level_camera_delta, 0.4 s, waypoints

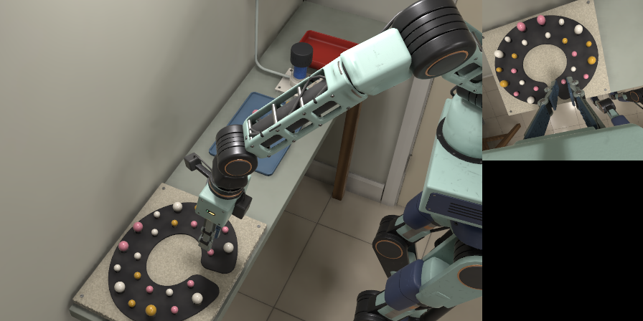R -61 1019 728, -19 98 9, 45 0 90, 23. Base. Camera 1108, 0 74 67, 100 0 0

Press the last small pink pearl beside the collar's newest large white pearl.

R502480499499500499540 B500500500
